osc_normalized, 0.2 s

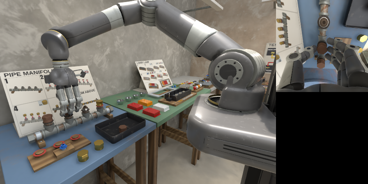R 664 142 964, 0 0 -100, -97 25 0, 32, tips 0 -28 176, 30 23 177, 0 27 179, -30 23 177. Base. Camera 119 510 1199, 45 -85 -27, -88 -47 -1

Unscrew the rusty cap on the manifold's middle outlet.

[-0.004, 0.001, 0.002, -0.001, -0.001, -0.143, 0.50, 0.000, -0.024, 0.002, 0.000, 0.018, 0.000, 0.000, 0.017, 0.002, 0.000, 0.018, 0.000, 0.000, 0.000, 0.000]
